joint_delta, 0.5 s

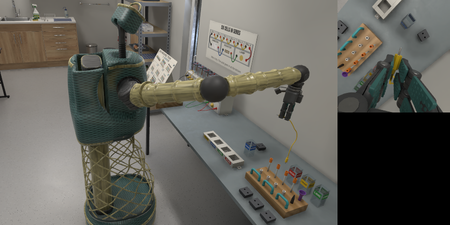R joints 129 54 50 73 -66 -91 -114, 815 -560 349, -1 3 -100, 82 57 1, 12. Torso joints 628. Base. Camera -147 -1508 957, 28 84 -46, 96 -29 5

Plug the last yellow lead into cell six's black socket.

R584493505604532463828488
